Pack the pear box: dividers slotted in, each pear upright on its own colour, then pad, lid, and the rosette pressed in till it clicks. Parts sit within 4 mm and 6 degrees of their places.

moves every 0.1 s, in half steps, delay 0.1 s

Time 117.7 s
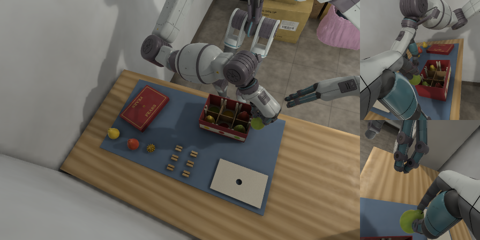C563 R552682333502600499566498425009t521537653i523579654m509556579e449669418 L595671343477594527596517522119t521514652i530370654m506370654e696677408

R410498582506528503500
R411508583506528503500
R411518583504526504500
R413526579504524504500e436506595
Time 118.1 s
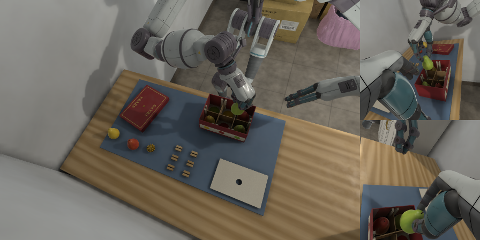C563 R536681348500600501551501414009t521537653i523579654m509556579e435671434 L595671343477594527596517522119t521514652i530370654m506370654e696677408

R421534571506520503500
R434536561504514501500
R457534542504508501500
R477526522503506503500
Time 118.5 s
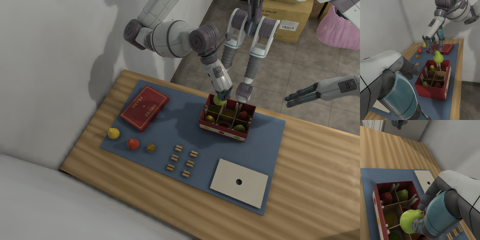C563 R518687365499600503536503407009t521537653i523579654m509556579e424673454 L595671343477594527596517522119t521514652i530370654m506370654e696677408

R491516506
hold
R500500500
hold
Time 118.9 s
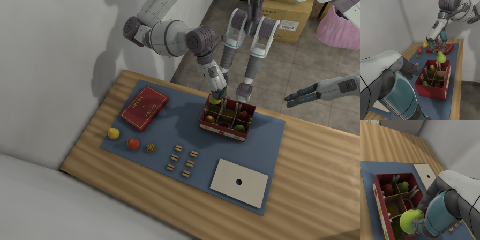C563 R514691368498600504533504406009t521537653i523579654m509556578e422674459 L595671343477594527596517522119t521514652i530370654m506370654e697677407

hold
hold
R500510500
R500524500500500503500
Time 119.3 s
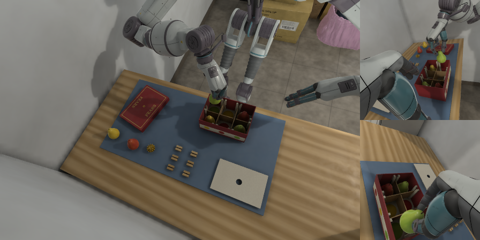C563 R514691368498600504533505406009t521537653i523579654m509556578e422674459 L595671343477594527596517522119t521514652i530370654m506370654e697677407

R500544503
R500556503500498503500
R500568503
R499570499
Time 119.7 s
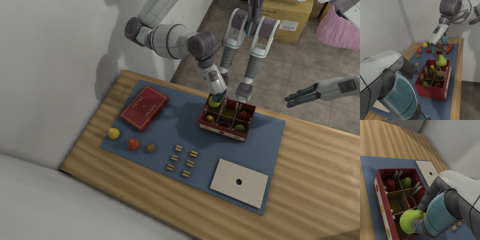C563 R514697368497600505534505406009t521537653i523579654m509556578e424677462 L595671343477594527596517522119t521514652i530370654m506370654e697677407

R500568500
R500558500e505516523
R500542500
R500528500
